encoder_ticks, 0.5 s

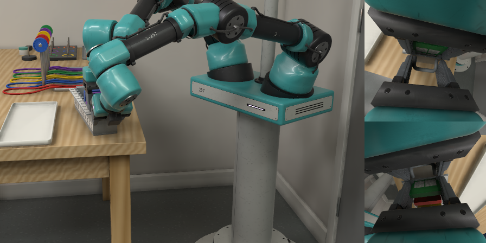R joints -29 73 47 -18 71 -35, 761 120 902, 0 0 -100, 95 -31 0, 59. L joints 2 68 41 29 88 -112, 774 158 881, -24 -75 -62, -95 31 0, 54. Camera 1469 1327 1315, -60 -73 -32, -78 63 1
1715,2882,2581,1838,2856,1652,59,2069,2825,2512,2377,3053,772,54

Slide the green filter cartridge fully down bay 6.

1705,2861,2549,1847,2907,1643,49,2069,2825,2512,2377,3053,772,44
